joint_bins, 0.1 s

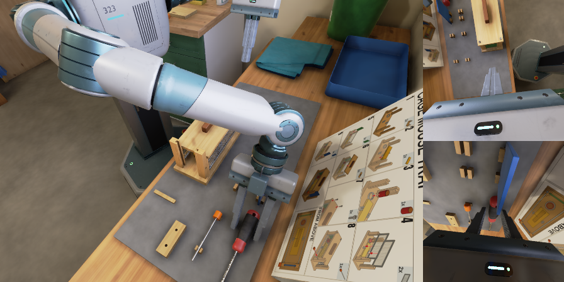R joints 99 0 -125 56 -87 81 123, 782 -112 834, 18 -45 -88, 93 37 0, 46. L joints 117 63 -101 137 -74 71 4, 438 215 995, 12 -32 -94, -93 -36 0, 0. Torso joints 617. Base. Camera 904 -269 1362, -55 38 -75, 63 78 -7

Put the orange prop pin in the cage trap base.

131 134 132 134 132 127 127 91 128 128 128 128 128 128 128 0 128 128 128 128
